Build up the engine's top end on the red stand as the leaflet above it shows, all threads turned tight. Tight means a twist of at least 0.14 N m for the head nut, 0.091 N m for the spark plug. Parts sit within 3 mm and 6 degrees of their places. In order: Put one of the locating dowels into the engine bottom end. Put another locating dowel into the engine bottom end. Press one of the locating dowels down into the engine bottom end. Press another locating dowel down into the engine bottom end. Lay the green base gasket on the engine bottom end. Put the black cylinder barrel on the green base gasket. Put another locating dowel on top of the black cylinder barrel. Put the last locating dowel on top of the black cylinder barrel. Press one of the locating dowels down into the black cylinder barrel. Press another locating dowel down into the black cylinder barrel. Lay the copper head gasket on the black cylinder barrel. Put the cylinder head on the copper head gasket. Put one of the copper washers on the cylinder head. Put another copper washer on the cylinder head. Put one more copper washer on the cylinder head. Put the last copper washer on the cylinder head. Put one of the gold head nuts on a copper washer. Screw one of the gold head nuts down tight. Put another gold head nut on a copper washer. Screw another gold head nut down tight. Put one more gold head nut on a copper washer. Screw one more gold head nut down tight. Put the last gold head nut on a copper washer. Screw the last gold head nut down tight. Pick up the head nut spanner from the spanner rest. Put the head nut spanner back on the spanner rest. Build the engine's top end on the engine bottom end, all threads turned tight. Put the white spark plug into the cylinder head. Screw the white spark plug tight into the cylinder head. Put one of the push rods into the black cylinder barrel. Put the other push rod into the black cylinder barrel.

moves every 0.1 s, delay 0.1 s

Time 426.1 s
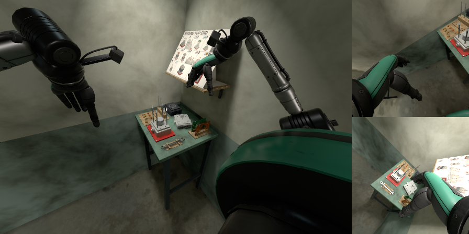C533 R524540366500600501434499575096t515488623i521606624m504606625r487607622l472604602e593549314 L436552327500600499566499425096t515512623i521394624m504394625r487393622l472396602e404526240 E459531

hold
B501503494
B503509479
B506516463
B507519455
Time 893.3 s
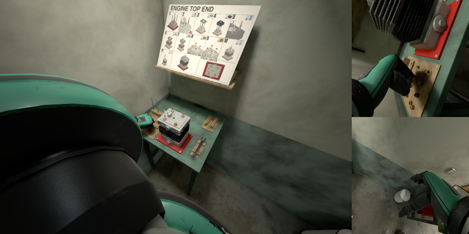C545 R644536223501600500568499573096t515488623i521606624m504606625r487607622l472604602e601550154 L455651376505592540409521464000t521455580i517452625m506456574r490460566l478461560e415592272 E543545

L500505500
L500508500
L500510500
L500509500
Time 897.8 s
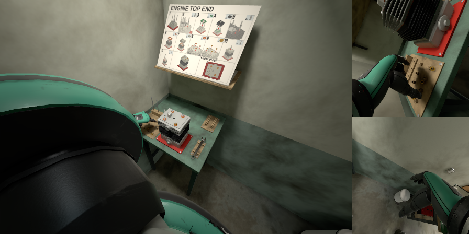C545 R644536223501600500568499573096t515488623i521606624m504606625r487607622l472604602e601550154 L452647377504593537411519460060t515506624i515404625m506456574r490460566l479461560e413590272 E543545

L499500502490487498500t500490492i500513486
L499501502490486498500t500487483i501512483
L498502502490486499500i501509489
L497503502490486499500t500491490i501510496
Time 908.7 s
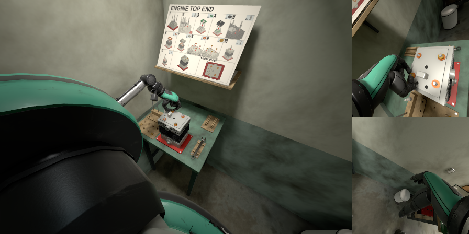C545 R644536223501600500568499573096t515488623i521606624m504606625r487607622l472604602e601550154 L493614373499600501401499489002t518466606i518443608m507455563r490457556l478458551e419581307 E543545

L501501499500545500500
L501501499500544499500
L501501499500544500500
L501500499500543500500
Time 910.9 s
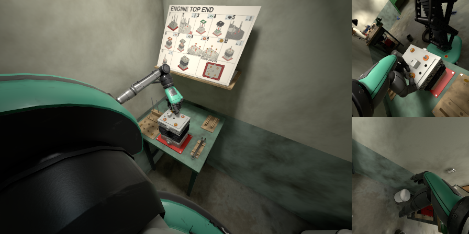C545 R644537223501600500568499573096t515488623i521606624m504606625r487607622l472604602e601550154 L494614372501600500445500584010t517471607i517435608m507457573r490460564l479461558e436570328 E543545

Ll500500501
hold
L500500500500499500500
L500500500500493500500
L500500500500485500500
L499500501500475500500
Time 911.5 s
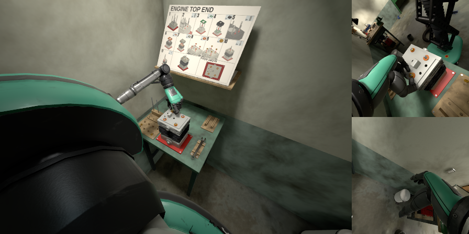C545 R644537223501600500568499573096t515488623i521606624m504606625r487607622l472604602e601550154 L494614372500600500442500582010t517471607i517435608m507457574r490460566l479461560e435570328 E543545

L498499501500468500500
L498499501500464500500
L499499501500464500500e468496482
L500500501500470500500
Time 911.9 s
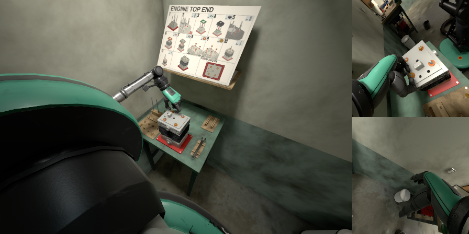C545 R644537223501600500568499573096t515488623i521606624m504606625r487607622l472604602e601550154 L493614372500600500414499551010t517471607i517435608m507457574r490460566l479461560e426571322 E543545

L500500500500479499500
L500500500500488499500
L500500500
hold
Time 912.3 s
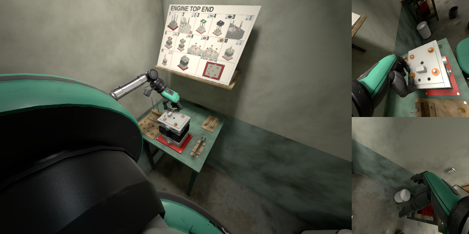C545 R644536223501600500568499573096t515488623i521606624m504606625r487607622l472604602e601550154 L493614373500600500402500521010t517471607i517435608m507457574r490460566l479461560e418569317 E543545

hold
hold
Le506511497
Le513522493
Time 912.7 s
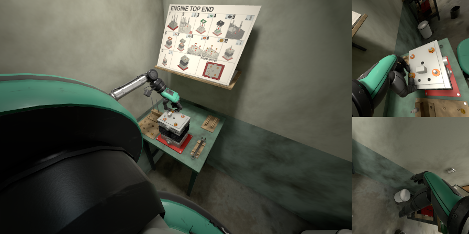C545 R644536223501600500568499573096t515488623i521606624m504606625r487607622l472604602e601550154 L493614373500600500402500521010t517471607i517435608m507457574r490460566l479461560e418569317 E543545

Le518528491
Le521527491
Le523526492
Le520521493
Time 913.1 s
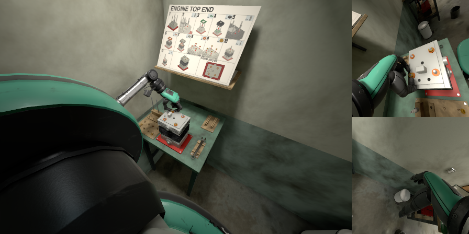C545 R644537223501600500568499573096t515488623i521606624m504606625r487607622l472604602e601550154 L493614373500600500402500520010t517471607i517435608m507457574r490460566l479461560e424580314 E543545

hold
hold
hold
L499500501500491501500
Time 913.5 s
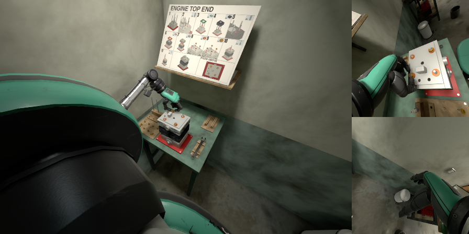C545 R644537223501600500568499573096t515488623i521606624m504606625r487607622l472604602e601550154 L493614373500600500402500520010t517471607i517435608m507457574r490460566l479461560e429585312 E543545

L498500502499482501500
L498499501499478500500
L499499500500479500500t500497500i500503500
L500499500500486500500t500495500i501506500
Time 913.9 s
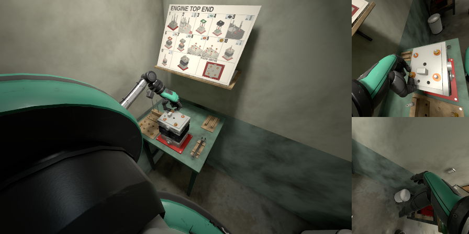C545 R644537223501600500568499573096t515488623i521606624m504606625r487607622l472604602e601550154 L493614373499600499400499497009t517471607i517435608m507457574r490460566l479461560e428586309 E543545

hold
Li501506500
Li500506500
Lt500502499i500501499
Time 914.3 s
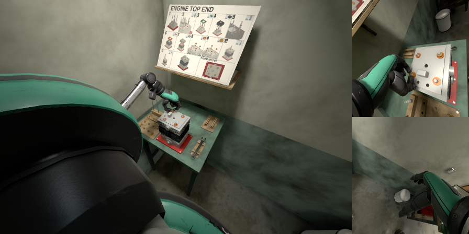C545 R644537223501600500568499573096t515488623i521606624m504606625r487607622l472604602e601550154 L493614373499600499401499488002t517466607i518442609m507457574r490460566l479461560e427588307 E543545

Lt501499498i501503497m500500499r500500499l500500499
Lt501496497i501504496m500500497r500500497l501500497
L499500500500502500500i501505497
L500500500500511500500t500495498i501507497m500500497r500500497l501499497
L501500500500523500500m500500497r500500497l501499497
